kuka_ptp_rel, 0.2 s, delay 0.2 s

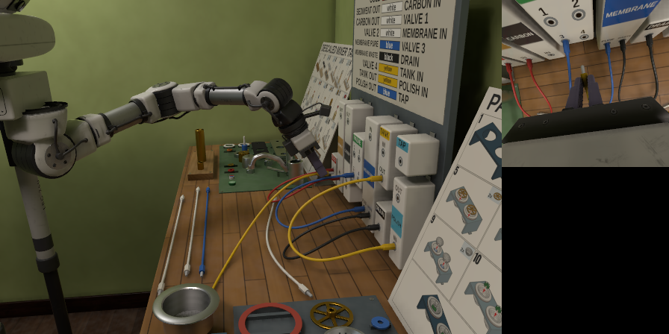R joints -52 100 86 94 -78 -73 -49, 883 41 160, 50 3 -87, 5 -100 -1, 11. Torso joints 636. Base. Camera 659 -950 505, 5 95 -31, 100 -6 -4

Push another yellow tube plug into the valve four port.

PTP_REL {A1 1.01, A2 -0.64, A3 0.10, A4 -1.63, A5 0.49, A6 0.05, A7 0.99}
GRIP(0.0)
